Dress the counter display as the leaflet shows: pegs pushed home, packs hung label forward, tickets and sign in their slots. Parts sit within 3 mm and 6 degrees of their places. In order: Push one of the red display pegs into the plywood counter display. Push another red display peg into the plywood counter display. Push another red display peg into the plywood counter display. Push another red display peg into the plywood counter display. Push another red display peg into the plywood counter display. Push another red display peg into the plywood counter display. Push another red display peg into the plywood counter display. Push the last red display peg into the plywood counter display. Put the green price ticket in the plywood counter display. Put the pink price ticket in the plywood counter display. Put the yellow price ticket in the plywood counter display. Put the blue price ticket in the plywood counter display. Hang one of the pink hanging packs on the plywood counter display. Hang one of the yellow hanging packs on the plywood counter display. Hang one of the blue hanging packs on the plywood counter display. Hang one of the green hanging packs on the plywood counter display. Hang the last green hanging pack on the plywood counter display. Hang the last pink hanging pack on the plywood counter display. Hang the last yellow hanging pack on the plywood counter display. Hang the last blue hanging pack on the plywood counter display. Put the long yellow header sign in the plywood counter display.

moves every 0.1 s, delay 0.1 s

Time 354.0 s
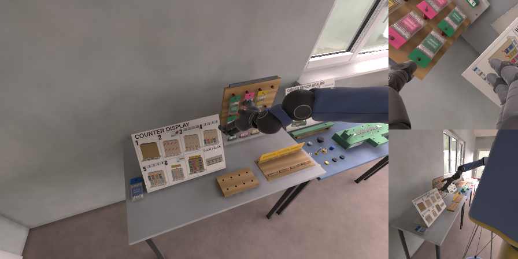C545 R544634402480561577439554442131t500423676i515576678m485576678e669550324

R464500477492496490500e448474556
R464500476492496490500e441469556
R464499476492496490500e436466552
R463499475492495489500e434465546
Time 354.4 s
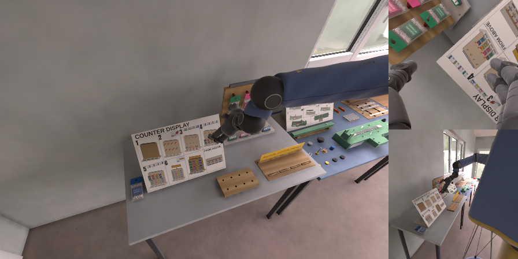C545 R530634392484571569451555432131t500423676i515576678m485576678e646538346

R462499473491494489500
R460499471490494489500
R458500468489494488500
R454500466489492487500
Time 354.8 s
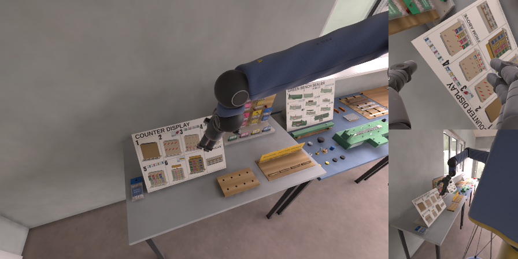C545 R514634380490581558468552421131t500423676i515576678m485576678e616524362

R450499464488490487500e426477522
R447500461486490488500e428481517
R446500461486489488500
R447502463486489489500e434493509
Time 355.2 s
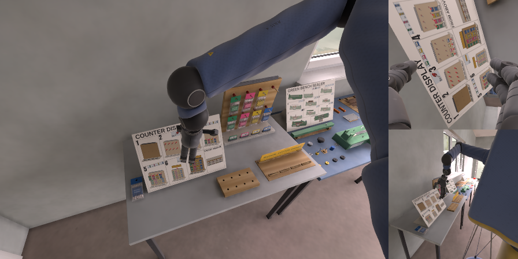C545 R493635364498591541490541409131t500423676i515576678m485576678e583516371

R447503466486489490500e437485503
R447504468486489491500e436475496
R446505471487489492500e439481495
R443509476487489494500e443493495
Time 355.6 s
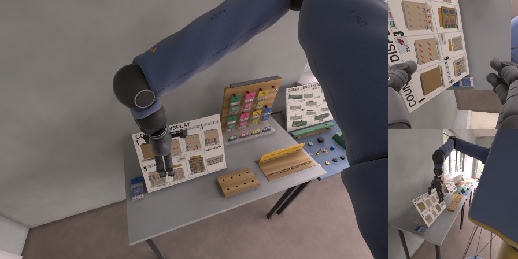C545 R471637351506597523511523403131t500423676i515576678m485576678e553507370

R441513482487490495500e444506496
R441519491489491496500
R442526499491492497500
R449535505493494498500
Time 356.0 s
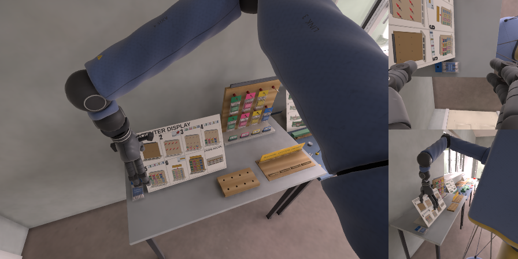C545 R446645346511599508525505403131t500423676i515576678m485576678e529513369

R457543509496496499500
R468551511498498500500e469539501
R479557511499499501500e478541502
R490556509e486542503
